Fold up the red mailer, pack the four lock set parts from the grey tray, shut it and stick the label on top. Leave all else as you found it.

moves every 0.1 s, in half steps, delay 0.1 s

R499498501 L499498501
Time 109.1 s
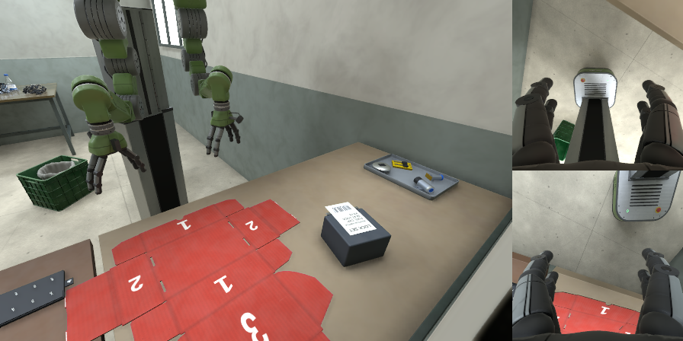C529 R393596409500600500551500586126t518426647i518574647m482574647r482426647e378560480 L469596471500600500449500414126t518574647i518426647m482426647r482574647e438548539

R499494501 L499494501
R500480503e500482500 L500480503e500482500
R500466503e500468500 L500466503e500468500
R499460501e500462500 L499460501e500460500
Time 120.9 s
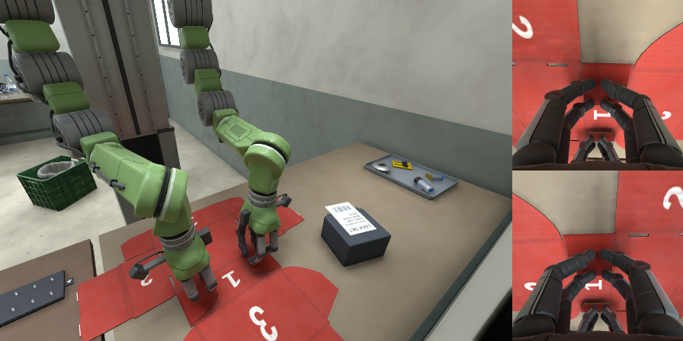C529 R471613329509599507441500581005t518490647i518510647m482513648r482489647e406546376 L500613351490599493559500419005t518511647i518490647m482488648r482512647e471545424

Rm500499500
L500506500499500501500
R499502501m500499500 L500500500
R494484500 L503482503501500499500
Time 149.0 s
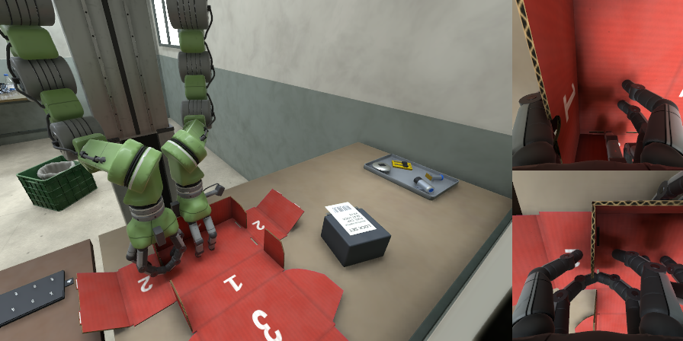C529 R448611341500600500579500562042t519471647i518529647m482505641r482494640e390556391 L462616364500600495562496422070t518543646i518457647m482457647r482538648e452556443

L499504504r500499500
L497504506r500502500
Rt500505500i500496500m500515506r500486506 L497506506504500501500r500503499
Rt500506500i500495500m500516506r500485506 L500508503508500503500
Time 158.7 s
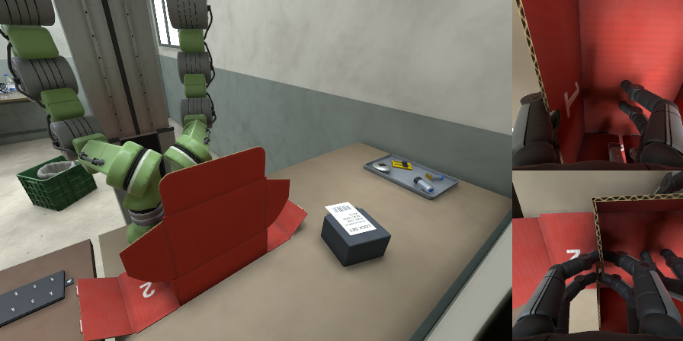C529 R450610338501600500580500560000t518500643i518513644m482506641r482493641e392555388 L463616363496600505561507421064t518541645i518461646m482460647r482543645e454553435

Ri500483493
Rt500515491
hold
L496530516
R499514499 L494516514
R499516499 L493498513i500498500m500498500r500499502
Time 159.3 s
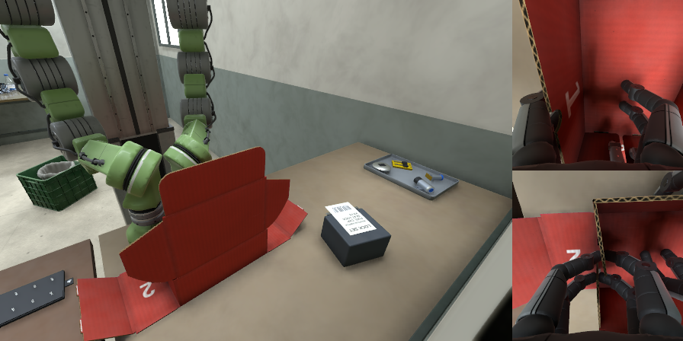C529 R450610338501600500580500560000t518501643i518514644m482506641r482493641e392555388 L463616363495600505561507421066t518542646i518460646m482460647r482544645e454553435

R499518499 L491472514r500497501
R499518501 L491444511t500501500i500497500m500497499r500496500
R497518503 L490416510t500501500m500498500r500499500
R497518503 L489422511
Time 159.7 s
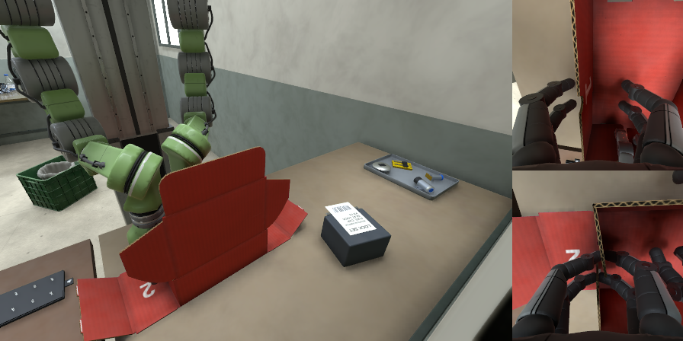C529 R450611337501600500580500560000t518501643i518514644m482506641r482493641e392555388 L461608365493599509560512421068t518543646i518458646m482458646r482542646e454551435

L493456507
hold
hold
L500500500
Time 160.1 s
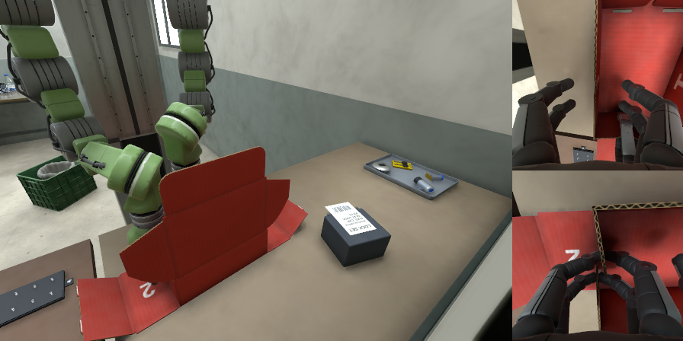C529 R450612337501600500580499560000t518502643i518515644m482506641r482493641e392555388 L460600366493599510560513421070t518543646i518457646m482457647r482543646e454548435

hold
R500500500500500500500
hold
R500502500
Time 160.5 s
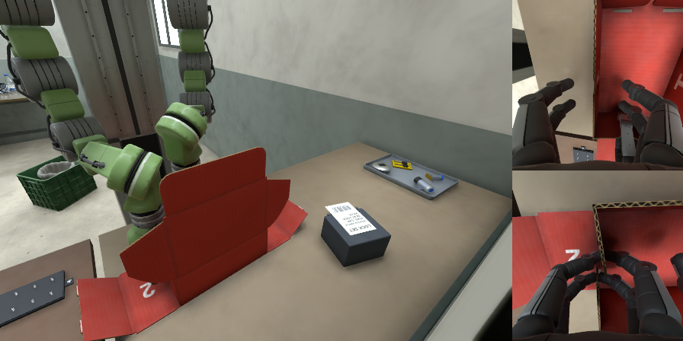C529 R451611337501600500580499560000t518502643i518515644m482506641r482493641e392555388 L460600366492599510560513421070t518543646i518457646m482457647r482543646e454548435

hold
hold
R497504503 L500476506
R497508503 L507454513
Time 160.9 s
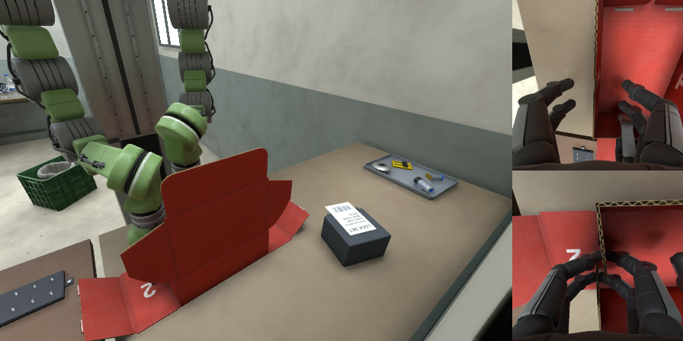C529 R451611337501600500580499560000t518502643i518515644m482506641r482493641e392555388 L460598367492599510560513421070t518543646i518457646m482457647r482543646e454547436

R499510501 L540450526499500496500
R500510503e501504499 L576464537496500493500e514474528
R499512504e500504500 L606480544497502492500
R497514503 L620492547496502490500
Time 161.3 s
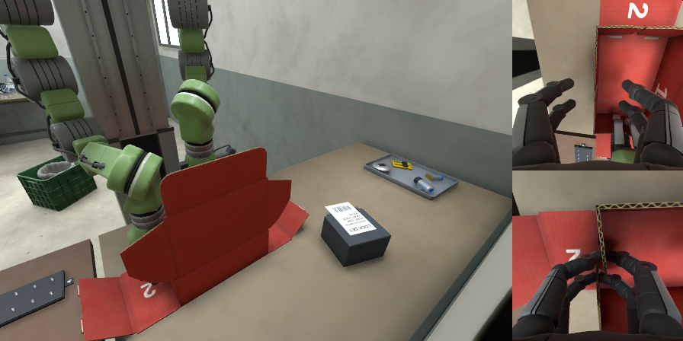C529 R451612337501600500580499560000t518502643i518515644m482506641r482493641e392555388 L474590373496600508560508421070t518543646i518457646m482457647r482543646e456543441

L624498548497502489500
L623500550496502487500
L619502548493502484500
L616508548489502480500
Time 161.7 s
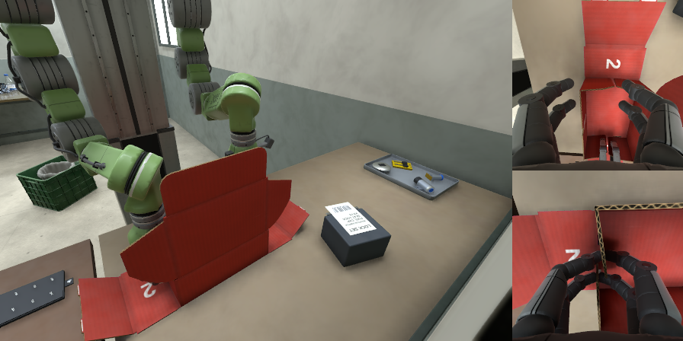C529 R451612337501600500580499560000t518502643i518515644m482506641r482493641e392555388 L497589382503600504560502420070t518543646i518457646m482457647r482543646e460543445

L610514548485502476500
L606518550480504472500
L600520550480504469500
L590520546479504470500
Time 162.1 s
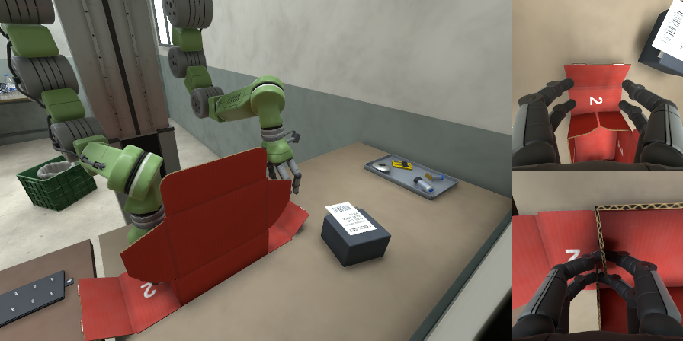C529 R451612337501600500580499560000t518502643i518515644m482506641r482493641e392555388 L520592393519598492557482419070t518543646i518457646m482457647r482543647e460548453

L568514534483502477500
L547510521490502484500
L524504510496500490500
hold
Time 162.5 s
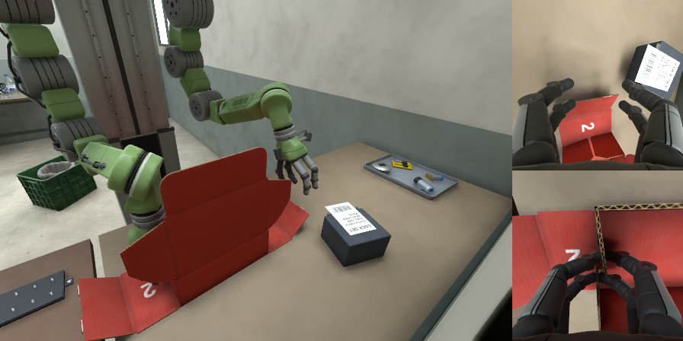C529 R451612337501600500580499560000t518502643i518515644m482506641r482493641e392555388 L534595399532593483552467421070t518543646i518457646m482457647r482543647e457552459

hold
hold
hold
L499516499t500497500i500503500m500503500r500497500
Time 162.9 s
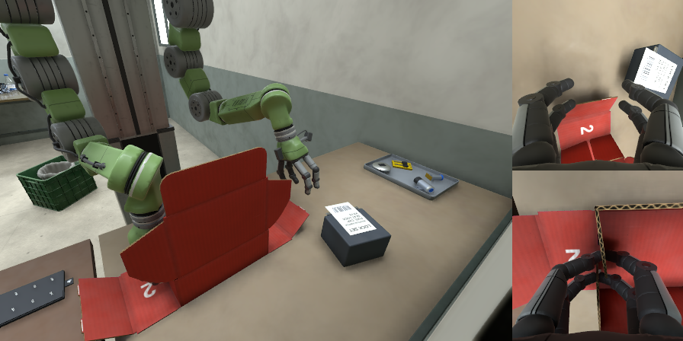C529 R451612337501600500580499560000t518502643i518515644m482506641r482493641e392555388 L534595399534593482552466421070t518543646i518457646m482457647r482543647e457553460

L499534499t500491500i500509500m500508500r500492500
L497540500t500488500i500512500m500512500r500488500
L497538500t500497500i500505500m500505500r500494500
L494532497t500485497i500522495m500522495r500478495
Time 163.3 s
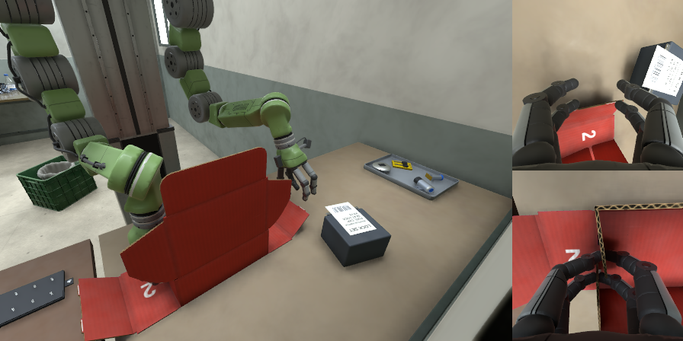C529 R451612337501600500580499560000t518502643i518515644m482506641r482493641e392555388 L534602399534593483552466421052t518534647i518466646m482465647r482535647e456554460

L490526493499502501500t500497500i500503500m500503500r500497500
L484506490496502504500t500489498i500514497m500514497r500486497
L477488486493500510500t500504501i500493502m500494502r500506502
L470480482490498513500t500503501m500493502
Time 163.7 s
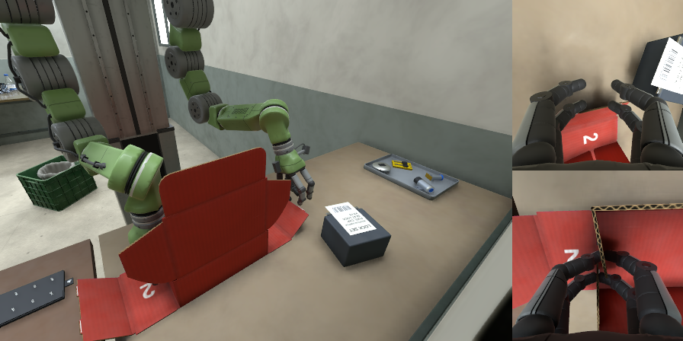C529 R451612337501600500580499560000t518502643i518515644m482506641r482493641e392555388 L533605398532593481551466421032t518525645i518477645m482477645r482523645e456555461

L470480479489498514500m500490502
L470498479489500514500i500497501m500493501
L472522480491500511500
R497512503 L473538482496500507500
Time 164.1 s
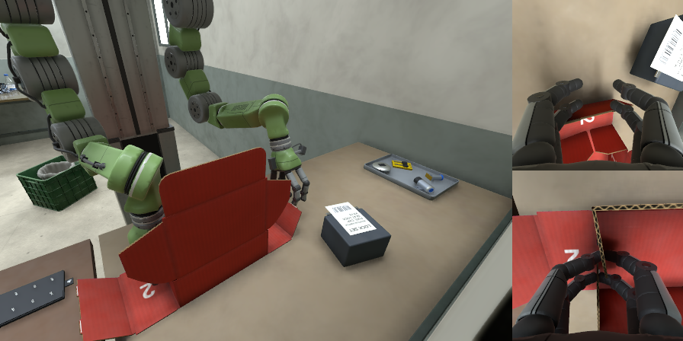C529 R451612337501600500580499560000t518502643i518515644m482506641r482493641e392555388 L526604392522594473556466424044t518530647i518470647m482467647r482529646e456555461

L477540483r500501500
L485540479m500501500
L494536475
L510522468m500502500
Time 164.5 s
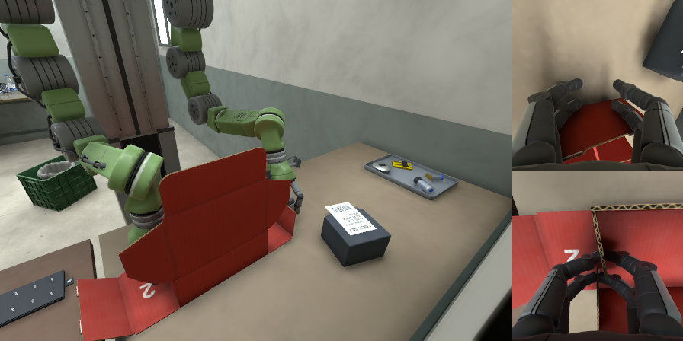C529 R451612337501600500580499560000t518502643i518515644m482506641r482493641e392555388 L523612389520594473556466425044t518530647i518470647m482467647r482530646e455556460

L517508463m500502500
L510494470m500502499
L494486483499500499500m500502499
L487474493494498497500m500502499
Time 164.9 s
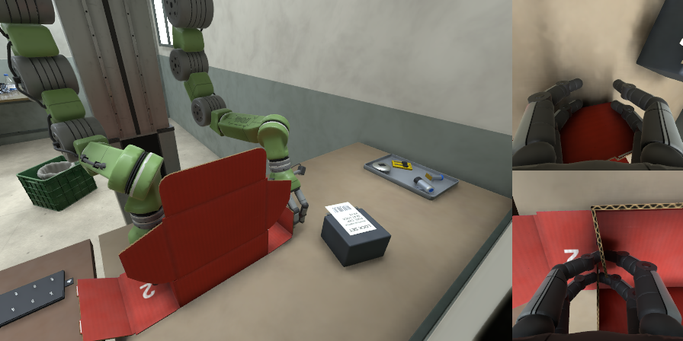C529 R451612337501600500580499560000t518502643i518515644m482506641r482493641e392555388 L525613382520594473556466424044t518530647i518470647m482469647r482530646e459556456

L483464497487498493500m500502500
L477456497475496483500m500502500
L469452494463498474500
L459454490460502469500
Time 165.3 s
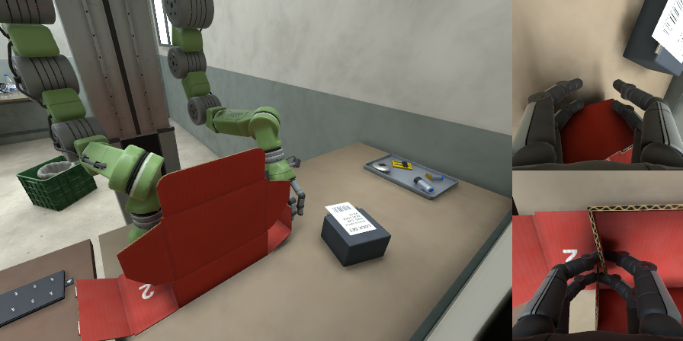C529 R451612337501600500580499560000t518502643i518515644m482506641r482493641e392555388 L523605381529588461553452430044t518530647i518470647m482471646r482530646e455556461

L452458483462508465500
L445466476473516462500
R497510503 L442474470485522459500m500496501
R497508503 L442486464502530459500m500493502
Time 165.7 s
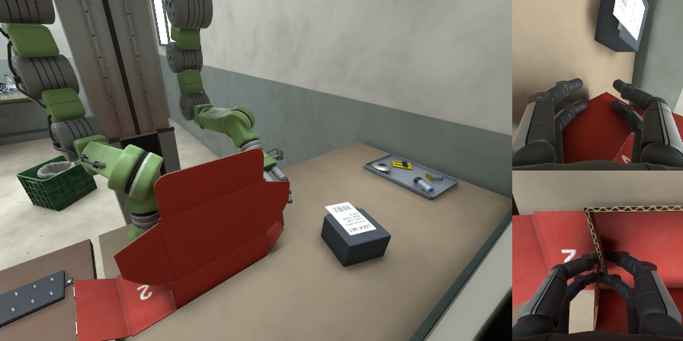C529 R451612337501600500580499560000t518502643i518515644m482506641r482493641e392555388 L513595376546565440527425439044t518530647i518470647m482478645r482530646e442557478

L445494462517538458500m500490503
L455490466527544456500m500494501
L463496474534546455500m500498500
L470500482537546455500m500501499
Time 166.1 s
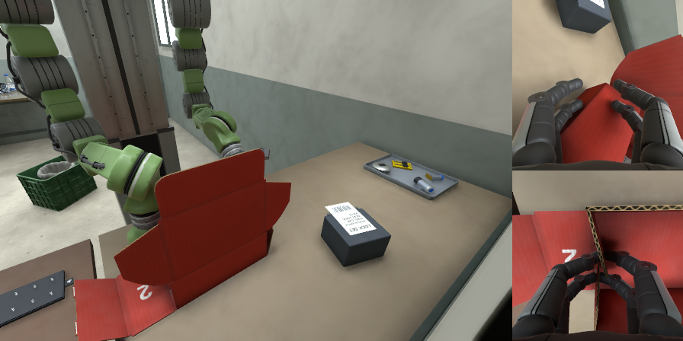C529 R451612337501600500580499560000t518502643i518515644m482506641r482493641e392555388 L504593369547562437490433427044t518530647i518470647m482468647r482531646e443557480

L477504486541546456500r500499500
L482508490541544459500
L483510491541542462500m500501500
L486510494535536468500r500498500
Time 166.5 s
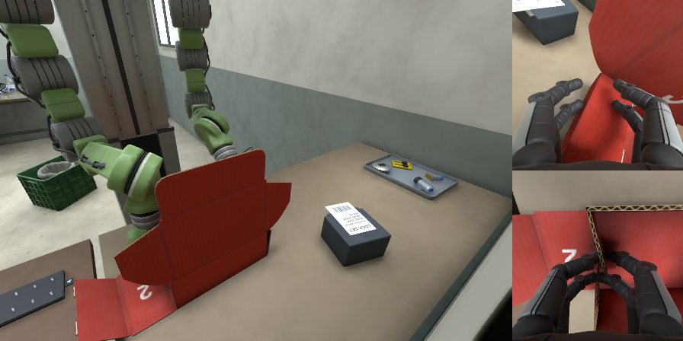C529 R451612337501600500580499560000t518502643i518515644m482506641r482493641e392555388 L499595366547566441444470423044t518530647i518470647m482469646r482531647e446556476

L490508496528528477500
L494506497518518487500
L496504499511512492500r500498500
Lr500498500
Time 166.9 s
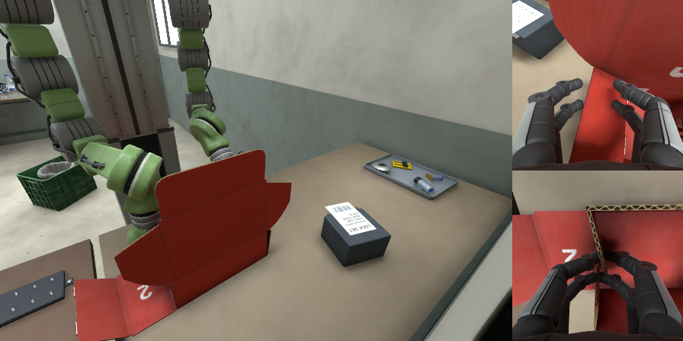C529 R451612337501600500580499560000t518502643i518515644m482506641r482493641e392555388 L498596365546569444431488429044t518530647i518470647m482470647r482530647e447556474

hold
hold
L503510494500502500500t500495500i500505500m500505500r500494500
L504522484501506499500r500495500
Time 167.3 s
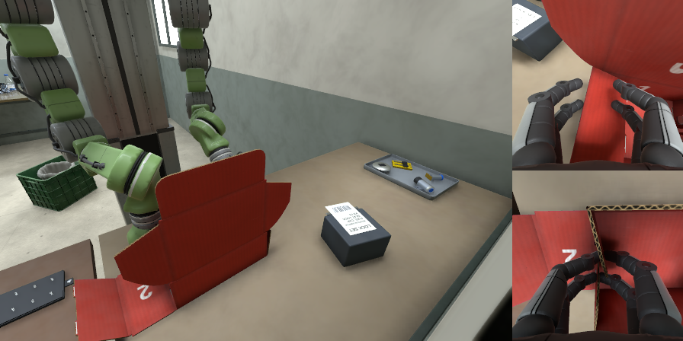C529 R451612337501600500580499560000t518502643i518515644m482506641r482493641e392555388 L497596365546569444430490430043t518530647i518470647m482470647r482530647e447556474

L510534482503506497500t500495500i500505500m500501500r500495500
L514540486504506496500t500495500i500505500m500499500r500501500
L514540489506510492500t500495500i500505500m500499500
L513538493509514489500t500495500i500505500
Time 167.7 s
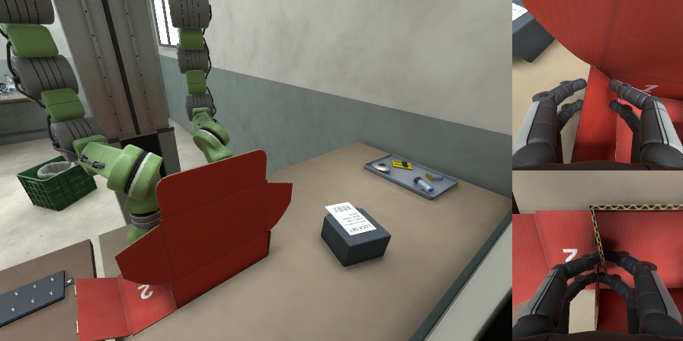C529 R451612337501600500580499560000t518502643i518515644m482506641r482493641e392555388 L500605362545569444425494434028t518522647i518477647m482470647r482529647e448557470

L511524494509514489500t500495500i500505500
L507514499507512490500t500495500i500505500r500499500
L506506500t500495500i500505500r500499500
L506504503t501500500i500501500m500501500
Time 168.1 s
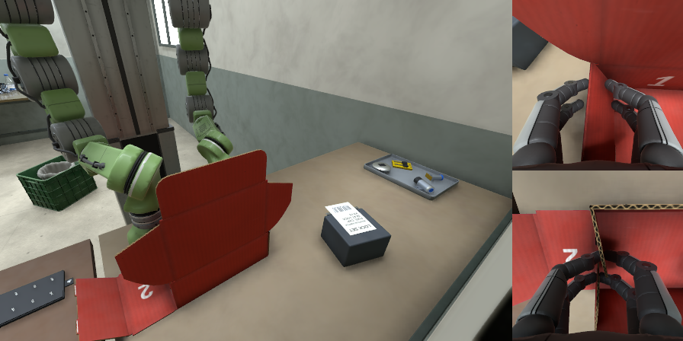C529 R451612337501600500580499560000t518502643i518515644m482506641r482493641e392555388 L501608361544569443420502440019t518517647i518481647m482470647r482531647e448558469

Lt500489495i500518492m500520494r500480494
Lt500476488i500533482m500537485r500462485
Lt500468481i500543471m500544475r500452475
R497508503 Lt500473484m500532482r500463481
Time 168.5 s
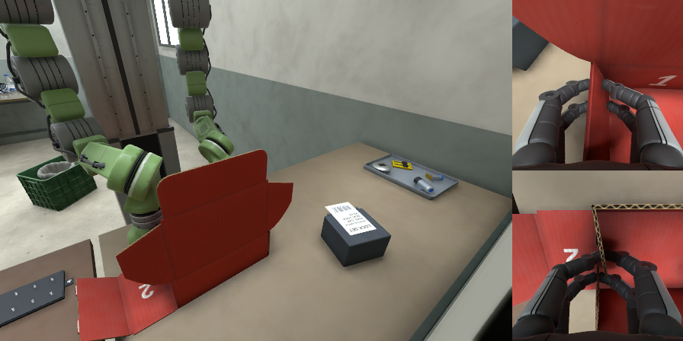C529 R451612337501600500580499560000t518502643i518515644m482506641r482493641e392555388 L502609361545569443420502440003t518509643i518489644m482489641r482510641e448558469

Li500537475m500526485r500481490
L496496499i500535476m500524487r500483492
L496496499499500499500t500480488i500532480m500522489r500486494
L494498500494500494500t500485492i500524487m500514494r500494498
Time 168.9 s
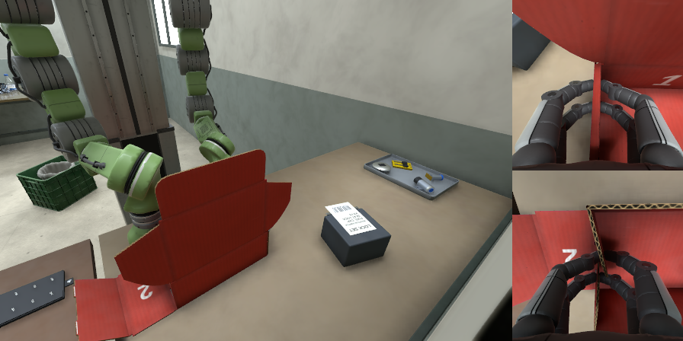C529 R451612337501600500580499560000t518502643i518515644m482506641r482493641e392555388 L503609361545569443420503440002t518508643i518490643m482490641r482509641e448558469

L494500500487498490500t500489495i500519491m500508497r500500501
L494506500486496489500t500492496i500516493m500504499r500504502
L493512499490494490500t500493497i500513495m500501501r500506503
L494520497492494489500t501494497i500511495m500500501r500506502
